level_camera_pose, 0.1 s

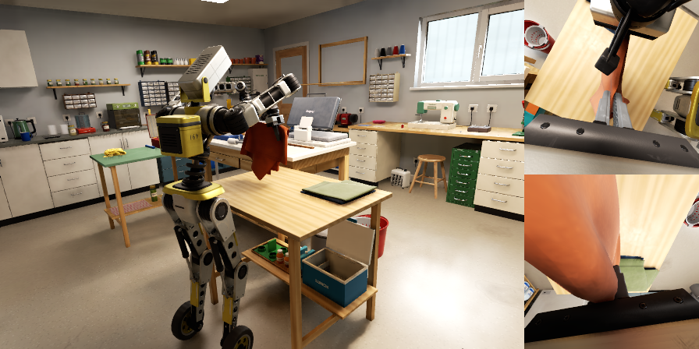R 80 269 1647, 21 97 -14, 58 0 82, 7. L -54 183 1741, 31 93 -22, -58 0 -82, 7. Base. Camera 549, -1 27 96, 100 5 0
R520567662521597486558500582007 L487546685531593478442500418007 B500500500

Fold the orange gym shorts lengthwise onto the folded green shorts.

R521566661527594481558500582007 L487547685535590475442500418006
